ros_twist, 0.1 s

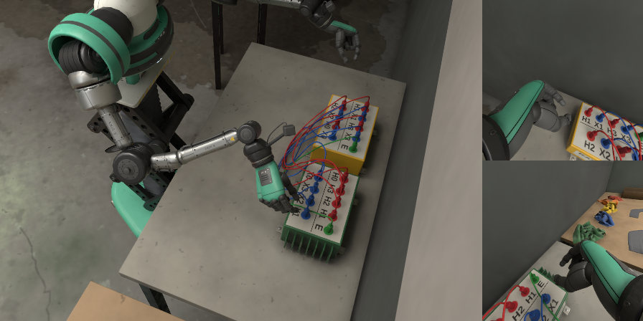R 614 -289 237, 61 14 -78, 25 -97 2, 10, tips 15 29 125, 15 65 125, 6 44 74, -10 40 66, -22 39 60. L 629 321 231, 44 -54 -72, -77 -64 0, 10, tips 15 -30 124, 15 -65 125, 6 -44 71, -10 -40 64, -21 -39 58. Base. Camera 667 -858 1209, -19 54 -82, 94 35 1

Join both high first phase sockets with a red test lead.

right_twist: {linear: {x: -0.097, y: -0.092, z: 0.058}, angular: {x: 0.00, y: 0.00, z: 0.00}}
right_gripper: {position: 0.010}
right_thumb: {thumb_x: 0.000, thumb_y: 0.000, thumb_z: 0.000}
right_index: {index_x: 0.000, index_y: 0.000, index_z: 0.000}
right_middle: {middle_x: 0.000, middle_y: 0.000, middle_z: 0.000}
right_ring: {ring_x: 0.000, ring_y: 0.000, ring_z: 0.000}
right_little: {little_x: 0.000, little_y: 0.000, little_z: 0.000}
left_twist: {linear: {x: -0.110, y: 0.073, z: 0.061}, angular: {x: 0.00, y: 0.00, z: 0.00}}
left_gripper: {position: 0.010}
left_thumb: {thumb_x: 0.000, thumb_y: 0.000, thumb_z: 0.000}
left_index: {index_x: 0.000, index_y: 0.000, index_z: 0.000}
left_middle: {middle_x: 0.002, middle_y: 0.002, middle_z: 0.012}
left_ring: {ring_x: 0.000, ring_y: 0.000, ring_z: 0.000}
left_little: {little_x: 0.000, little_y: 0.000, little_z: 0.000}
cmd_vel: {linear: {x: 0.000, y: 0.000}, angular: {z: 0.00}}
